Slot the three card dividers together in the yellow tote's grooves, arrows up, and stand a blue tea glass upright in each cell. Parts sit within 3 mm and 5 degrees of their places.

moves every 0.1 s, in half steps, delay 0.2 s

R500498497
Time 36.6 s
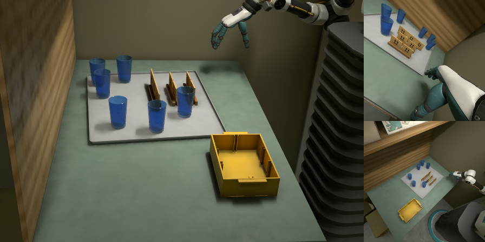C530 R552658667500600500401500485096t515488623i521606624m504606625r487607622l472604602e649635694

hold
Ri501500500r500489501l500498501
Ri502500500m501500500r500458494l502476507
Ri502500500m502500500r502437467l506446496
Rm502500500r503450448l507440468
Rl505463455
Rr501497480l501490465
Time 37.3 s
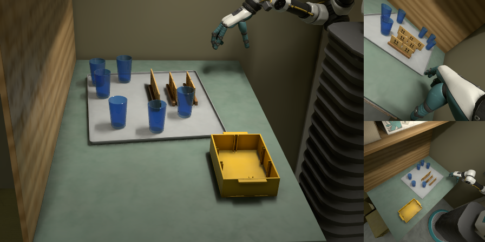C530 R552658667500600500401500485096t515488623i523605624m505606625r488561613l474575609e649635694

Rl500500486
Rr500501495l500501494
B499500503
Rr500500498 B497500512
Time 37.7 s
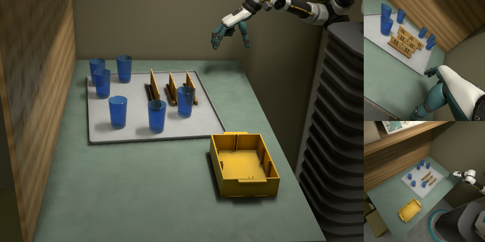C530 R552658667500600500401500485096t515488623i523606624m506606625r490539570l478538563e649635694

Rr500500499 B494499524
B491499537
B488499547
B486499557
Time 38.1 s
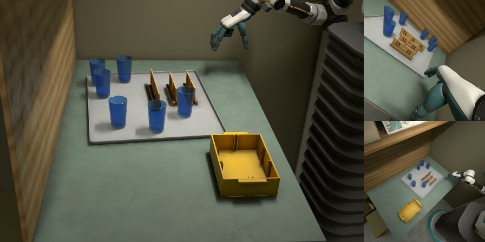C530 R551658662500600500402500480096t515488623i523606624m506606625r490540566l479539560e645635694

B484498565
B483498572
B482497577
B481497579
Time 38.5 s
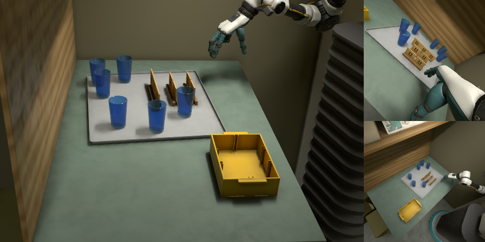C530 R549658646500600500406500466096t515488623i523606624m506606625r490540566l479539560e638635692

B480497579
B481498577
B482498574
B484498567
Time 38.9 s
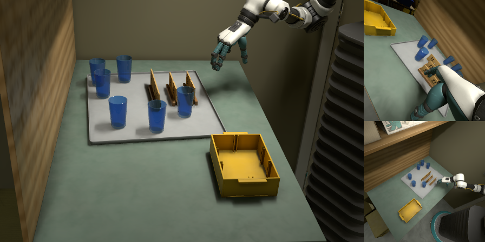C530 R549658619500600500418500443096t515488623i523606624m506606625r490540566l479539560e622635685

B485498561
B487498553
B490499542
B493499531
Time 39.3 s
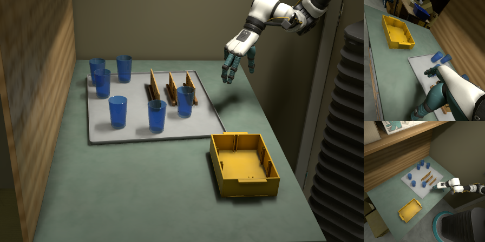C530 R554658601500600500429500429096t515488623i523606624m506606625r490540566l479539560e615635680

B496500518
hold
hold
hold
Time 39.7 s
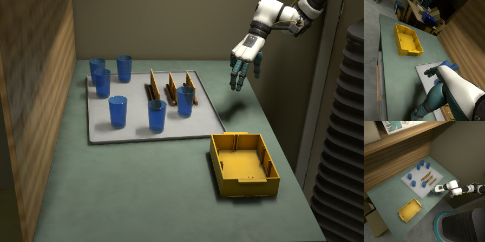C530 R558658591500600500437500423096t515488623i523606624m506606625r490540566l479539560e611635676

hold
hold
R474498511503510502500t500508501i500489501m500492500
R445500523506520505500t500512501i500485501m500488500
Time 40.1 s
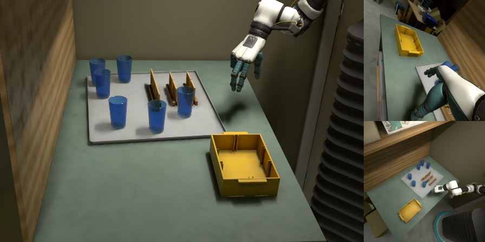C530 R558658591500600500437500423096t515488623i523606624m506606625r490540566l479539560e611635676

R415500536511530506500t500513501i500487500m500488500
R402502543512536507500t500512500i501489500m500488500
R392502546514540508500t500513500i501488500m500488500
R392502546514540508500t500512500i500488500m500488500
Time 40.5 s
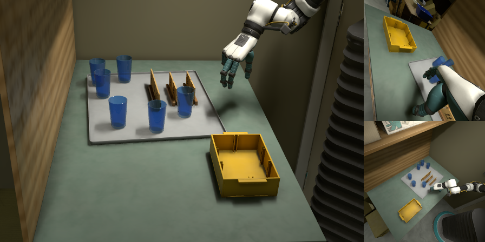C530 R549659596498600504428501430079t515499624i523591625m506595625r490540566l479539560e607632677

R392500546514540508500t500512500i500488500m500488500
R391502548516540509500t500510500i500488500m500488500
R391506548514540511500t500509500i500489500m500488500
R395510546513540510500t500509500i500494500m500489500
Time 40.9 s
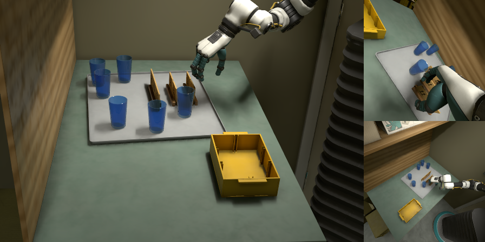C530 R527659606496599514412503453049t515514624i524576625m506580625r490540566l479539560e600630671

R414520538511532508500t500508500i500497500m500495500
R438528528508522506500t500503500m500497500
R468522516505512504500i500499500
Rt500504499i499497499m500496499r500500499l500500499
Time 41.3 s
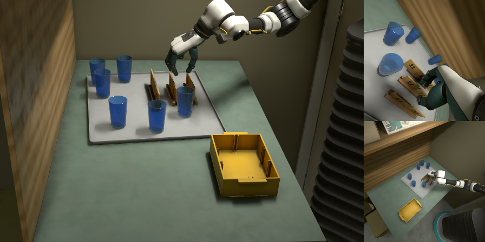C530 R506662615496597523403501477026t515525625i524566625m506567625r490540566l479539560e594630659

R503498500502500501500t500501500i500499500m500499500r500501500l501500500
Rt500501500r500500501
Ri500501500r500500501
R501504498m500501500
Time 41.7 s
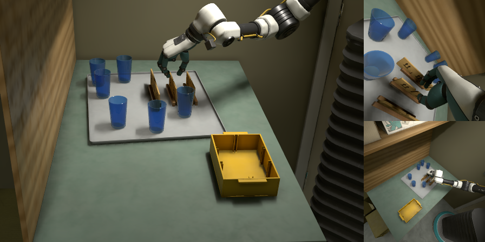C530 R501665618496597525402500482021t515528624i524564625m506564625r490540566l479539559e593630655

R501518498
R504530498
R506538499
R503532500t500505500i500496500m500495500
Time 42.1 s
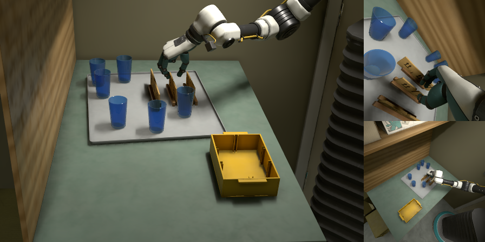C530 R501667617496597526402500482022t515528624i523565625m506565625r490540566l479539560e594631654

R503522500
R501510498t500505500i500496500m500495500
R503504500t500504500i500496500m500495500
R503500500t500504500i500496500m500495500
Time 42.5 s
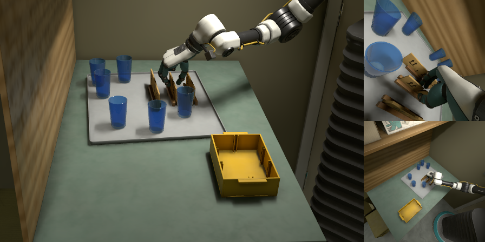C530 R501674617496597526402500482016t515531624i523562625m506562625r490540566l479539560e595632653

R503498500t500504500i500496500m500495500
Rt500504500i500496500m500495500
Rt500505500i500496500m500495500
Rt500503500i500495500m500498500
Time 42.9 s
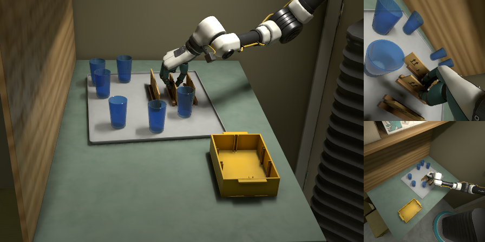C530 R502675617496597526402500482006t515536624i523557625m506556626r490540566l479539560e596633653

Rt500500499i500495500m500500499
Rt500506498i500499499m500496498r500500499
R503496500t501511496i499498498m500494497r500500497l500500498
R504494501t501514495i499497498m500494497l500500497
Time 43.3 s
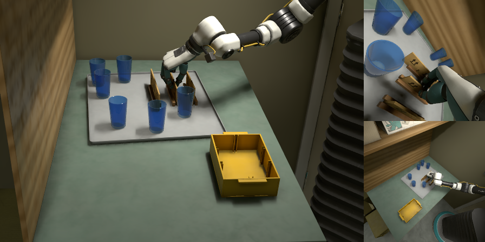C530 R501675617496597526402500482002t515537625i524553626m506554626r490540566l479539560e596633653

Rt501513496r500500497
R503494500t501512496m499494497r500500497l501500497
Rm499493497r500500497
Rr500500497l500500498
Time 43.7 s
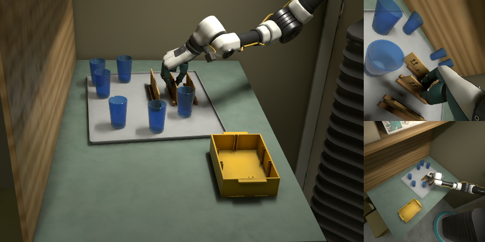C530 R502674617496597526402500482000t515539624i524554625m507553625r490540563l479539557e596633653

R503492500r500500497l500500498
R504474498
R504452498499498502500r500501497l500501498
R504422498499486502500
